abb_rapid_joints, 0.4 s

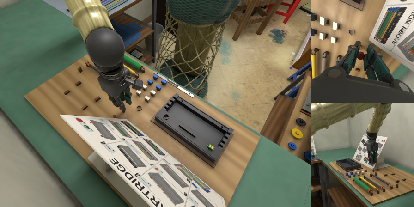R joints 113 14 53 90 -64 -61 -25, 784 39 103, 0 0 -100, 100 -7 0, 20. Torso joints 619. Camera 986 290 585, -45 -26 -85, -51 86 1
MoveAbsJ [113.3,14.4,52.9,89.9,-64.4,-61.5,-24.6], vmax, fine, tool0;
g_MoveTo 20.3;
Set_torso [619.3];

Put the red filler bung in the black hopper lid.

MoveAbsJ [113.0,6.1,55.0,88.1,-62.3,-60.8,-16.3], vmax, fine, tool0;
g_MoveTo 0.0;
